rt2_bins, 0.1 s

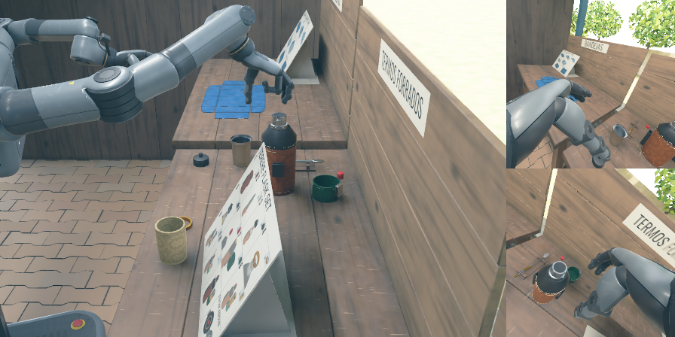R 742 -119 313, 3 5 -100, 98 -22 2, 77, tips 17 0 124, 28 94 125, 6 92 125, -13 40 67. L 511 240 296, 65 -48 -59, -67 -73 -14, 96, tips 17 13 122, 29 -106 123, 6 -107 125, -18 -107 121. Base. Camera 323 -1299 750, 27 85 -46, 95 -31 -1

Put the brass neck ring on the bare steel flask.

0 112 118 134 126 129 118 71 128 131 128 128 127 128 128 126 128 128 128 127 128 128 128 128 128 128 0 128 128 128 128 128 128 128 128 128 128 128 128 128 128 128
